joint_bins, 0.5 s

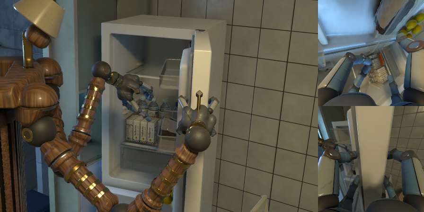R joints 40 50 -8 100 -71 94 -75, 669 -312 1776, 27 96 0, 68 -19 -71, 103, tips 0 -61 178, 61 2 178, 1 62 178, -60 -1 178. L joints -81 62 36 138 -85 -94 27, 549 74 1712, 78 30 -56, -12 -80 -59, 98, tips 0 105 179, 11 0 169, -1 -12 169, -100 0 179. Torso joints 723. Camera 221 -1789 2267, 19 94 -29, 98 -19 4

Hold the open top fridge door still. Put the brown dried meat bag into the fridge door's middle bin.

129 128 128 128 129 129 128 139 127 112 131 159 135 137 139 157 137 101 114 136 128 125 125 129 116 128 136 206 128 115 128 192 128 136 128 64 136 137 128 128 128
